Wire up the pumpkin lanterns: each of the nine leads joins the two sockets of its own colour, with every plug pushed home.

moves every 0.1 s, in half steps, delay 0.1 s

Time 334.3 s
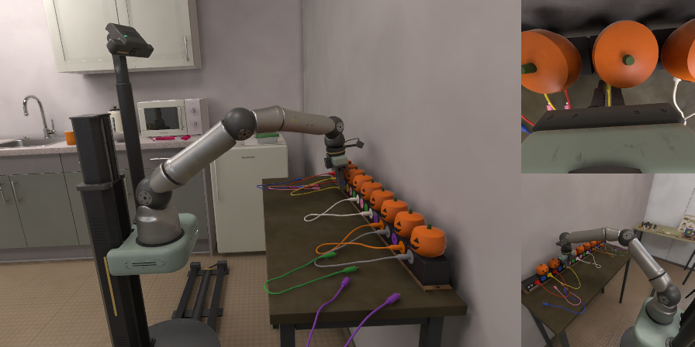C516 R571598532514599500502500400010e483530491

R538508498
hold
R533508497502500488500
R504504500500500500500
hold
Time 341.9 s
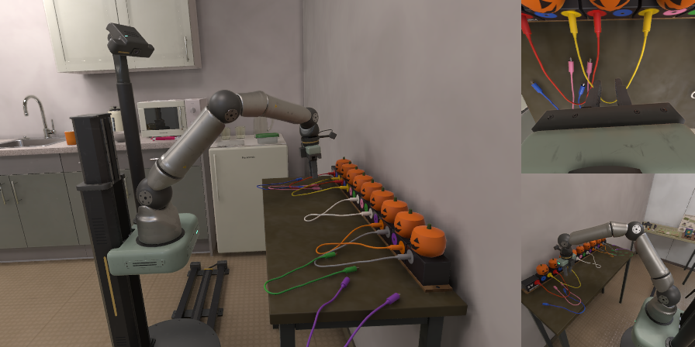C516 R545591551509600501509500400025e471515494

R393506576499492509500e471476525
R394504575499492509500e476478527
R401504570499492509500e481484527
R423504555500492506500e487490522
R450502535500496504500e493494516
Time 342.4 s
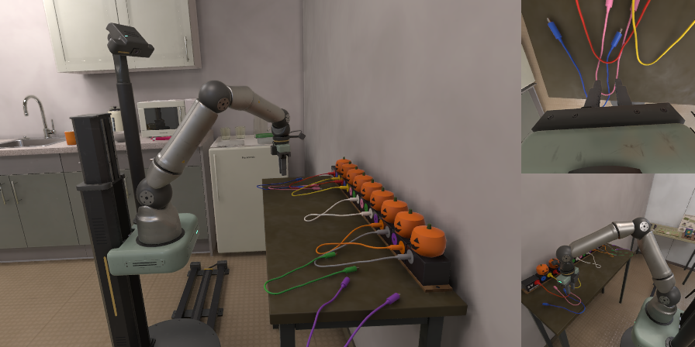C516 R516593571501600500518500402025e463509502

R475500519499498503500
hold
hold
hold
R502518499502500499491
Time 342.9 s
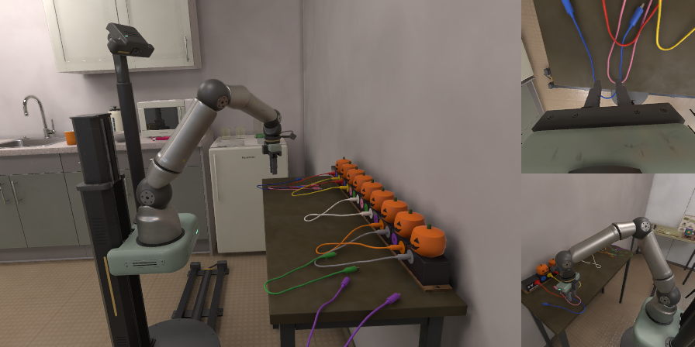C516 R509593576500600500520500402025e462508504

R502536499502498499500
R502552499
R500558500
R500550500
R500536500
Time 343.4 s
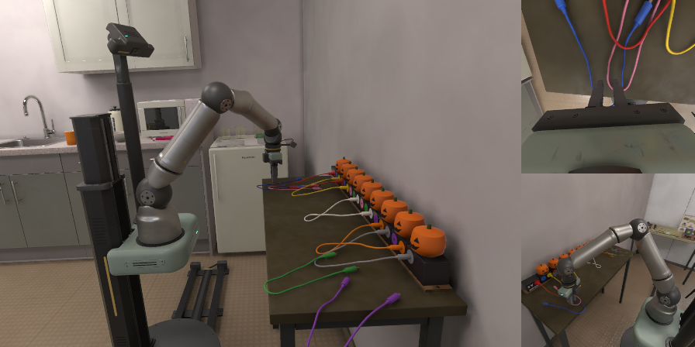C516 R510603576500600500521500402016e466510505

R500520500
hold
hold
hold
R500500500500500500484
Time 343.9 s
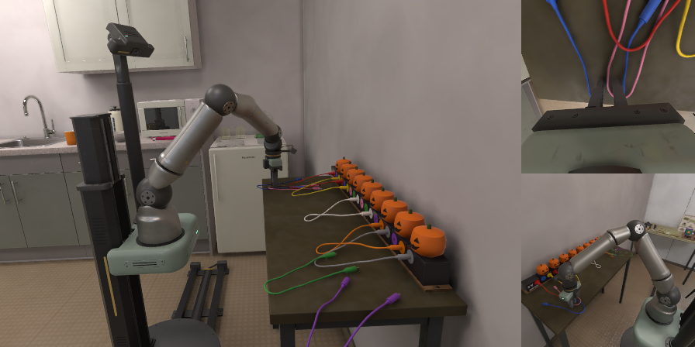C516 R509608576500600500521500402016e467512505

hold
hold
hold
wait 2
R485490500
R464480502e478484494
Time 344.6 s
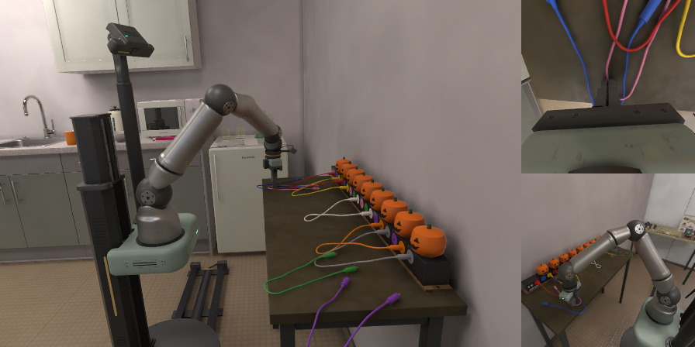C516 R509608576500600500521500402002e467512506

R432476504e461470494
R407480505e443460497
R393476507e431456500
R399468506e428458499
R439438503499496503500e437466493
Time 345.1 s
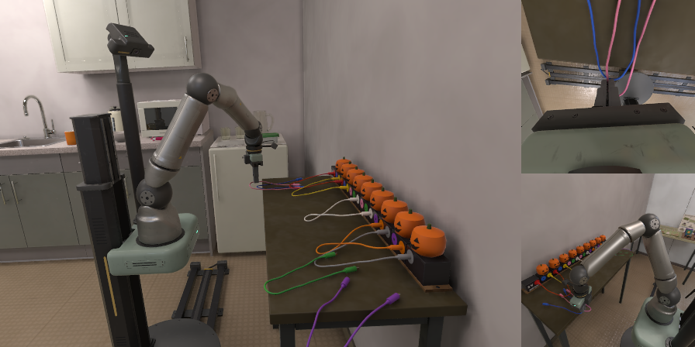C516 R487602578500600500521500402002e454503504

R485408500499492503500e448476489
R517394500501490502500e464484486
R530392499500490500500e478490489
R535390497500490500500e491496493
R535390497500492500500e499500496
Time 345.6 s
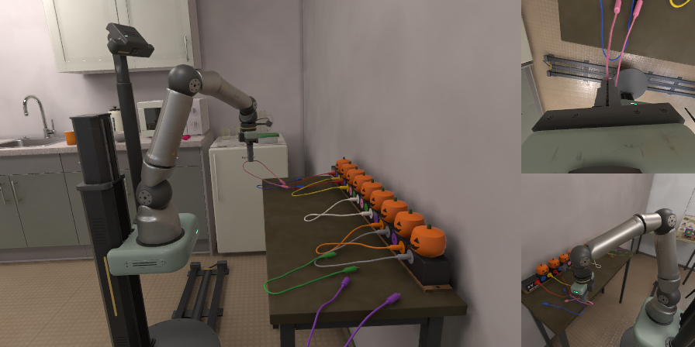C516 R486576578500600500528500404002e441496502

R535392497500492500500e509504501
R538394493498488501500
R546404475498480501500
R552420453500470500500
R555450428500458500500
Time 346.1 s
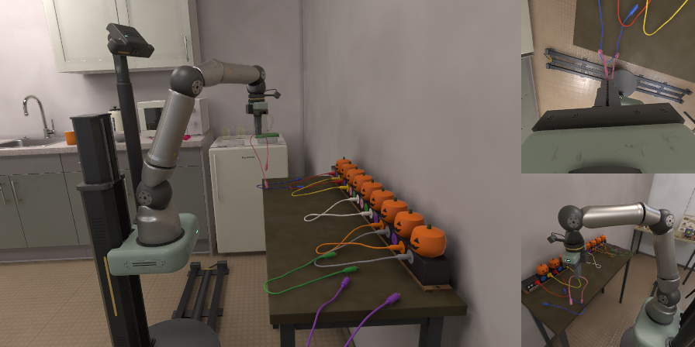C516 R496548574500600500541500409002e443497501

R558478408500452500500e510508451
R557494400500450500500e512510444
R554500398500450500500e514512443
R553502401500448500500e516516444
R552502399500448500500e518520443
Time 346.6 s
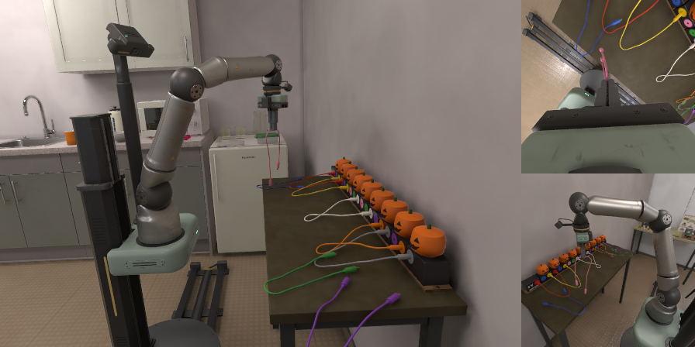C516 R511544549499600501578501437002e446500489

R548510399499452498500e515522442
R538522401499456498500e508522439
R515546410500468500500e488516438
R492570421498482501500e471508438
R476582430e459504441
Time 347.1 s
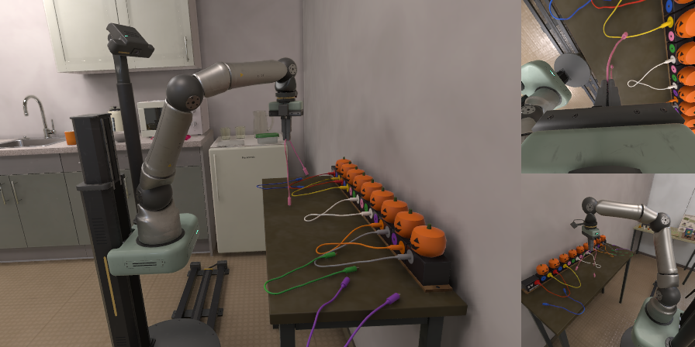C516 R520551522500600501596501470002e448505472

R470588437500498500500
R467588440
R466588443
R466588443
R465590441e470518452
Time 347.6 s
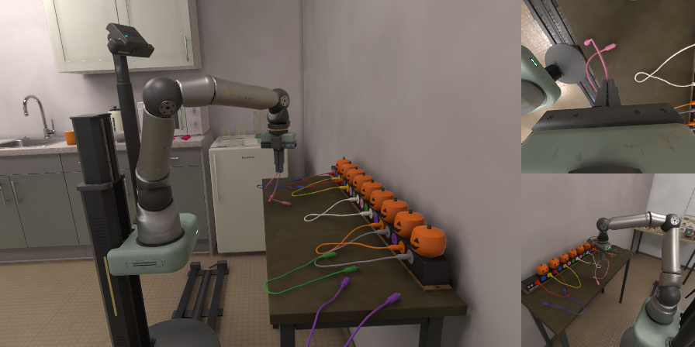C516 R511576505500600500596500473002e437507457

R467588440e472522453
R467588440e474522457
R465586441
R466580443
R473562455
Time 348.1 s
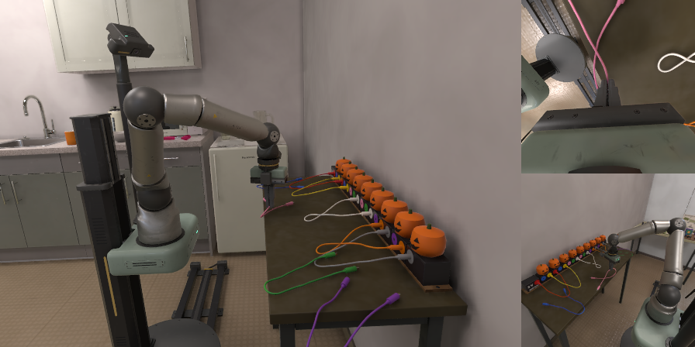C516 R502600489500600500596500472002e429512445

R483542468
R491522484
R498506494
hold
hold
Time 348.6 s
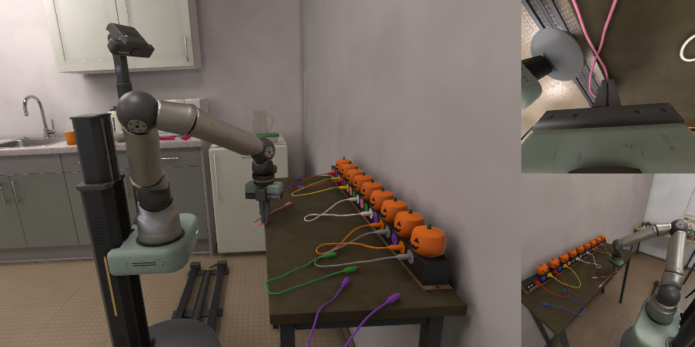C516 R499608483500600500596500472002e426514441

hold
hold
R500500500500500500523
hold
hold
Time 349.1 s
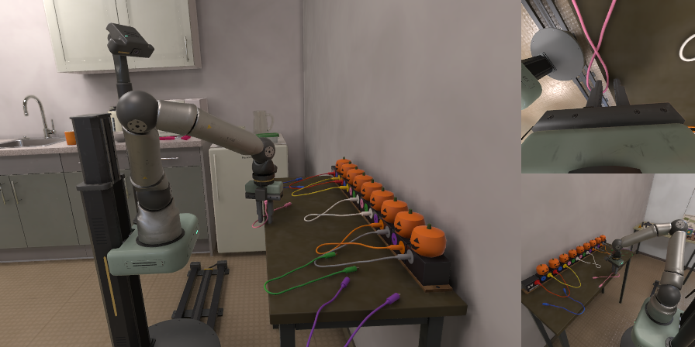C516 R499608483500600500596500472025e426514441

hold
hold
hold
R500482500
R500462500
R500440500e478490505
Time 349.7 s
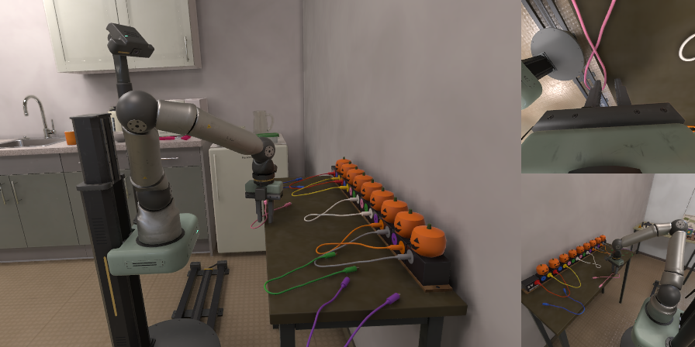C516 R499606483500600500596500473025e425514442

R500430506e476490505
R500444539507498497500
R500468575514496497500
R500490601518494497500
R501506614522492495500
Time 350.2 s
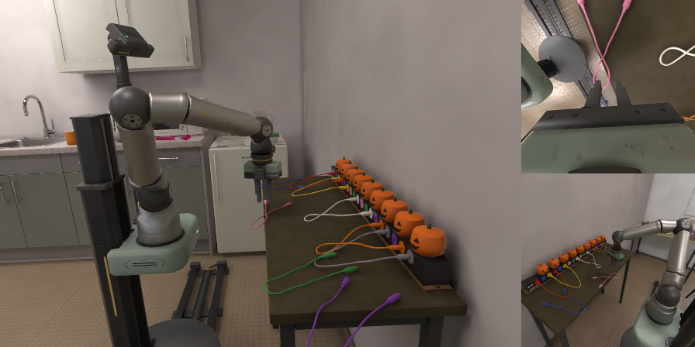C516 R499592491501600505597500474025e422512444

R499512615522494495500
R500512606520494496500
R501510582516494496500
R499506552512496497500
R498502527
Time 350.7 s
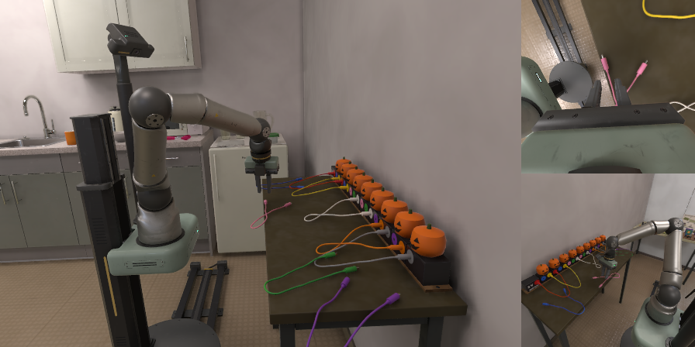C516 R499594519504597523598500480025e432512447

hold
hold
hold
R501516504
R503532507
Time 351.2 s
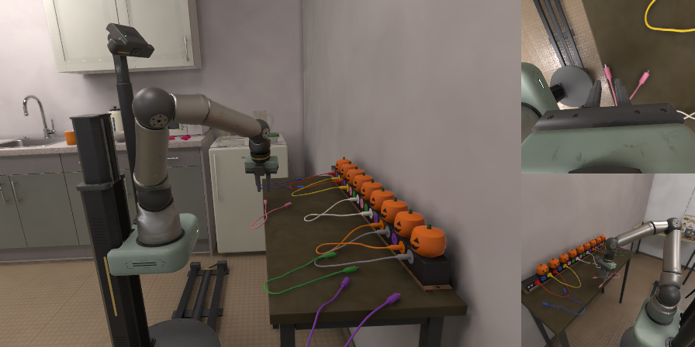C516 R499594523505597525598500481025e434513447

R503546512
R501552513502500499500e529510503
R503544512e527510502
R501530508e519504505
R500514504e509500505
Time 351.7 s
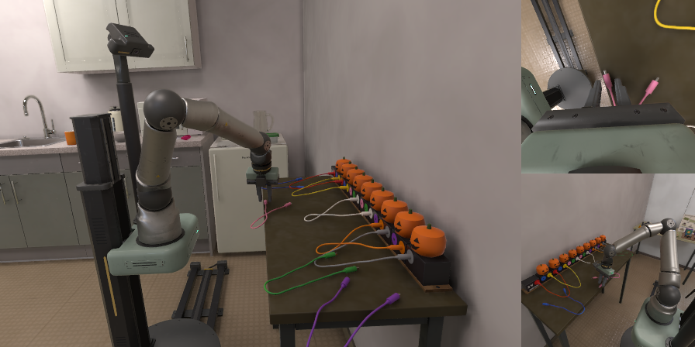C516 R499606525505596526598500481025e440514448

R500504500e503500501
hold
hold
R500500500500500500476
hold
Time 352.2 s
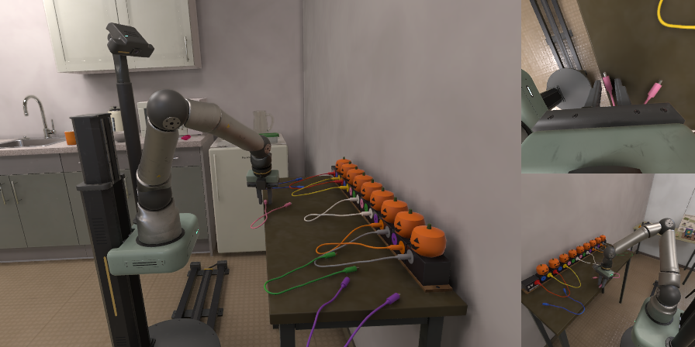C516 R499608526505596526598500481019e442514449

hold
hold
hold
hold
R500480494
